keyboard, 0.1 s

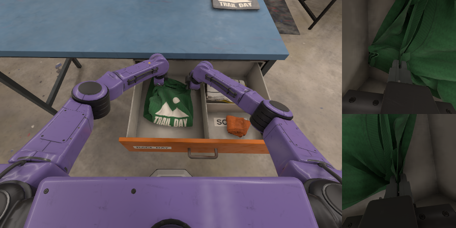R 103 711 543, -21 93 30, 8 -29 95, 7. L -66 691 551, -5 96 27, -3 27 -96, 3. Base. Head 0 63. Camera 1346, 0 89 45, 100 0 0

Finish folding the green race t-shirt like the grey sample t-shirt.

R> x1 L> a1 f6 w2 i1 x1
